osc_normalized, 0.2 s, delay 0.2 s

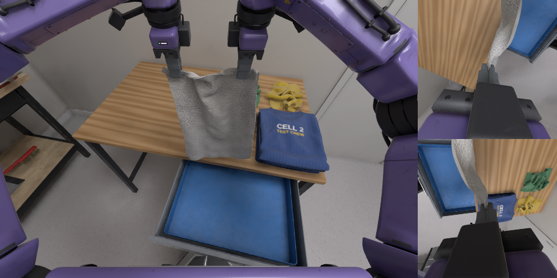R 528 -87 1252, 19 -1 -98, 98 -4 19, 5. L 533 84 1252, 19 -1 -98, -98 3 -19, 5. Base. Head 0 52. Camera 125 -1 1488, 62 0 -79, 0 -100 0

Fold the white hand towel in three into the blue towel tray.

[-0.009, 0.002, 0.015, -0.003, -0.003, 0.009, 1.00, -0.014, 0.002, 0.016, 0.000, -0.010, 0.002, 1.00, 0.000, 0.000, 0.000, 0.000, 0.000]
